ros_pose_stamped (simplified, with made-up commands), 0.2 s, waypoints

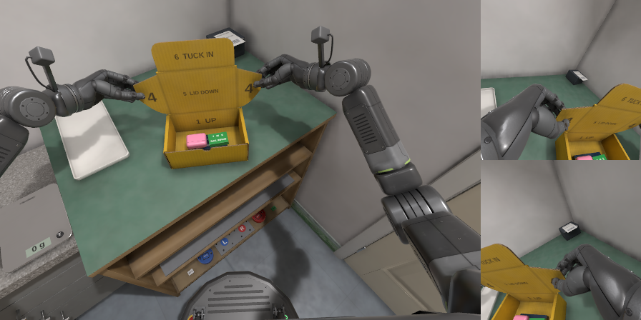R 600 -79 1004, 6 86 -50, 100 -7 0, 10, tips 16 34 125, 21 58 126, 4 60 125, -12 60 122, -28 63 109. L 568 230 1004, 23 -83 -50, -96 -27 0, 11, tips 15 -32 124, 21 -58 126, 4 -58 126, -12 -58 121, -28 -62 109. Base. Head -2 52. Camera 90 -15 1365, 58 -1 -82, -4 -100 -1
right_pose: {position: {x: 0.5999, y: -0.0787, z: 1.0044}, orientation: {x: -0.632, y: -0.592, z: -0.367, w: 0.340}}
right_gripper: {position: 0.0096}
right_thumb: {thumb_x: 0.0156, thumb_y: 0.0344, thumb_z: 0.1247}
right_index: {index_x: 0.0207, index_y: 0.0580, index_z: 0.1258}
right_middle: {middle_x: 0.0042, middle_y: 0.0600, middle_z: 0.1254}
right_ring: {ring_x: -0.0122, ring_y: 0.0597, ring_z: 0.1219}
right_little: {little_x: -0.0279, little_y: 0.0627, little_z: 0.1095}
left_pose: {position: {x: 0.5677, y: 0.2298, z: 1.0042}, orientation: {x: 0.690, y: -0.523, z: 0.397, w: 0.304}}
left_gripper: {position: 0.0111}
left_thumb: {thumb_x: 0.0151, thumb_y: -0.0317, thumb_z: 0.1242}
left_index: {index_x: 0.0212, index_y: -0.0576, index_z: 0.1258}
left_middle: {middle_x: 0.0037, middle_y: -0.0582, middle_z: 0.1257}
left_ring: {ring_x: -0.0123, ring_y: -0.0583, ring_z: 0.1214}
left_little: {little_x: -0.0278, little_y: -0.0620, little_z: 0.1091}
base: {forward: 0.0000, left: 0.0000, turn_left: 0.000}
head: {pan: -0.036, tilt: 0.909}

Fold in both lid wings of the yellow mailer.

right_pose: {position: {x: 0.6005, y: -0.0781, z: 1.0046}, orientation: {x: -0.633, y: -0.593, z: -0.366, w: 0.338}}
right_gripper: {position: 0.0002}
right_thumb: {thumb_x: 0.0148, thumb_y: 0.0433, thumb_z: 0.1248}
right_index: {index_x: 0.0207, index_y: 0.0502, index_z: 0.1259}
right_middle: {middle_x: 0.0042, middle_y: 0.0518, middle_z: 0.1255}
right_ring: {ring_x: -0.0122, ring_y: 0.0516, ring_z: 0.1220}
right_little: {little_x: -0.0270, little_y: 0.0526, little_z: 0.1095}
left_pose: {position: {x: 0.5679, y: 0.2303, z: 1.0051}, orientation: {x: 0.693, y: -0.524, z: 0.394, w: 0.301}}
left_gripper: {position: 0.0000}
left_thumb: {thumb_x: 0.0152, thumb_y: -0.0384, thumb_z: 0.1243}
left_index: {index_x: 0.0212, index_y: -0.0498, index_z: 0.1249}
left_middle: {middle_x: 0.0037, middle_y: -0.0505, middle_z: 0.1249}
left_ring: {ring_x: -0.0123, ring_y: -0.0514, ring_z: 0.1215}
left_little: {little_x: -0.0279, little_y: -0.0537, little_z: 0.1092}
head: {pan: -0.043, tilt: 0.907}
